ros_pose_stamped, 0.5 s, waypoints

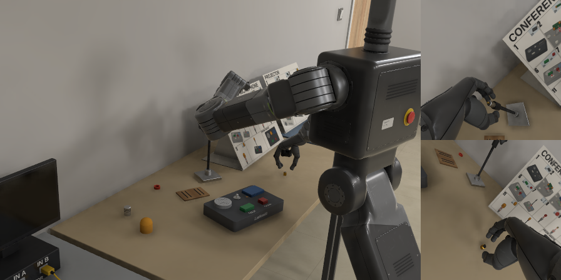R 437 -241 41, -1 0 -100, 90 43 -1, 30, tips 15 25 124, 24 70 125, 6 69 125, -10 41 66, -21 39 59. L 595 22 194, 0 0 -100, -99 -15 0, 27, tips 15 -26 124, 23 -68 125, 6 -69 125, -10 -40 65, -21 -40 59. Base. Camera -694 1148 799, 70 -62 -35, -65 -76 5
right_pose: {position: {x: 0.4368, y: -0.2414, z: 0.0414}, orientation: {x: -0.534, y: -0.845, z: 0.004, w: 0.002}}
right_gripper: {position: 0.0296}
right_thumb: {thumb_x: 0.0153, thumb_y: 0.0247, thumb_z: 0.1243}
right_index: {index_x: 0.0241, index_y: 0.0697, index_z: 0.1255}
right_middle: {middle_x: 0.0063, middle_y: 0.0690, middle_z: 0.1253}
right_ring: {ring_x: -0.0097, ring_y: 0.0406, ring_z: 0.0657}
right_little: {little_x: -0.0211, little_y: 0.0390, little_z: 0.0594}
left_pose: {position: {x: 0.5946, y: 0.0222, z: 0.1944}, orientation: {x: 0.760, y: -0.650, z: -0.002, w: 0.001}}
left_gripper: {position: 0.0274}
left_thumb: {thumb_x: 0.0153, thumb_y: -0.0260, thumb_z: 0.1238}
left_index: {index_x: 0.0235, index_y: -0.0681, index_z: 0.1253}
left_middle: {middle_x: 0.0058, middle_y: -0.0688, middle_z: 0.1249}
left_ring: {ring_x: -0.0099, ring_y: -0.0403, ring_z: 0.0650}
left_little: {little_x: -0.0213, little_y: -0.0395, little_z: 0.0591}
base: {forward: 0.0000, left: 0.0000, turn_left: 0.000}

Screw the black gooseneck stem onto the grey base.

right_pose: {position: {x: 0.4367, y: -0.2416, z: 0.0413}, orientation: {x: -0.534, y: -0.845, z: 0.004, w: 0.002}}
right_gripper: {position: 0.0299}
right_thumb: {thumb_x: 0.0154, thumb_y: 0.0251, thumb_z: 0.1243}
right_index: {index_x: 0.0241, index_y: 0.0698, index_z: 0.1254}
right_middle: {middle_x: 0.0063, middle_y: 0.0689, middle_z: 0.1253}
right_ring: {ring_x: -0.0097, ring_y: 0.0406, ring_z: 0.0658}
right_little: {little_x: -0.0216, little_y: 0.0391, little_z: 0.0588}
left_pose: {position: {x: 0.5948, y: 0.0224, z: 0.1814}, orientation: {x: 0.768, y: -0.640, z: -0.003, w: 0.001}}
left_gripper: {position: 0.0128}
left_thumb: {thumb_x: 0.0150, thumb_y: -0.0322, thumb_z: 0.1243}
left_index: {index_x: 0.0235, index_y: -0.0586, index_z: 0.1253}
left_middle: {middle_x: 0.0058, middle_y: -0.0598, middle_z: 0.1254}
left_ring: {ring_x: -0.0100, ring_y: -0.0405, ring_z: 0.0668}
left_little: {little_x: -0.0213, little_y: -0.0385, little_z: 0.0597}
base: {forward: 0.0001, left: 0.0000, turn_left: 0.000}
